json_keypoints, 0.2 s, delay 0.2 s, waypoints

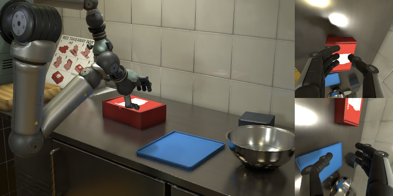R 518 -213 183, 74 7 -67, 66 14 74, 59, tips 0 -39 145, 23 38 147, 0 38 146, -23 38 146. L 701 131 201, 20 -15 -97, 98 -5 21, 21, tips 0 20 145, 23 -19 147, 0 -19 147, -23 -19 147. Base. Camera -647 -1257 632, 73 63 -28, 65 -76 0
{"right": {"points": [429.1, -221.9, 262.6, 492.1, -218.8, 153.1, 544.0, -207.9, 211.9], "thumb": [0.0, -39.1, 144.6], "index": [23.0, 37.6, 146.5], "middle": [0.0, 37.7, 146.4], "ring": [-23.0, 37.6, 146.4]}, "left": {"points": [676.2, 148.3, 317.6, 720.5, 129.7, 205.7, 680.6, 131.6, 197.1], "thumb": [0.0, 19.8, 144.8], "index": [23.0, -18.6, 146.8], "middle": [0.0, -18.8, 146.5], "ring": [-23.0, -18.5, 146.8]}, "base": [0.0, 0.0, 0.000]}

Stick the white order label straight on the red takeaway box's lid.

{"right": {"points": [428.9, -222.0, 262.5, 487.3, -220.3, 147.8, 548.4, -207.5, 217.0], "thumb": [0.0, -45.6, 144.6], "index": [23.0, 43.9, 146.5], "middle": [0.0, 44.2, 146.3], "ring": [-23.0, 43.9, 146.3]}, "left": {"points": [674.6, 156.5, 319.6, 733.8, 137.0, 210.9, 663.0, 140.5, 195.9], "thumb": [0.0, 36.9, 144.9], "index": [23.0, -35.1, 146.8], "middle": [0.0, -35.5, 146.5], "ring": [-23.0, -35.1, 146.8]}, "base": [-0.4, 0.4, 0.000]}
